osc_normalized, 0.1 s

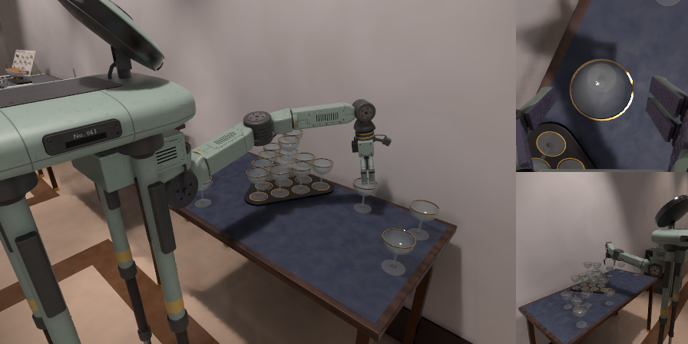R 882 -257 147, 9 -15 -98, -87 -49 0, 106. Base. Camera -186 -748 714, 64 63 -44, 69 -72 -3

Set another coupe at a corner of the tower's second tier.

[0.000, 0.000, -0.066, 0.000, 0.000, 0.000, -0.77, 0.000, 0.000, 0.000]
